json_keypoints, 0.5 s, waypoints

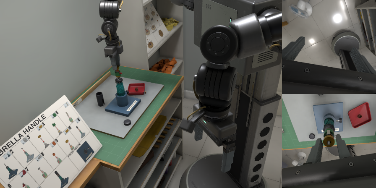R 477 -346 270, 1 0 -100, -67 -74 0, 32. L 453 442 382, 0 0 -100, 0 -100 0, 110. Base. Camera 757 845 902, -26 -79 -56, -92 37 -10
{"right": {"points": [476.3, -345.9, 390.3, 494.4, -326.4, 270.4, 459.6, -365.2, 270.2]}, "left": {"points": [453.4, 441.9, 501.7, 453.4, 376.8, 381.7, 453.3, 506.8, 381.6]}, "base": [0.0, 0.0, 0.000]}

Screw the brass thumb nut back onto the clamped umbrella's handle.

{"right": {"points": [476.4, -346.0, 390.6, 488.9, -331.0, 270.6, 465.1, -360.8, 270.5]}, "left": {"points": [453.4, 441.5, 501.9, 453.4, 376.4, 381.9, 453.3, 506.4, 381.9]}}
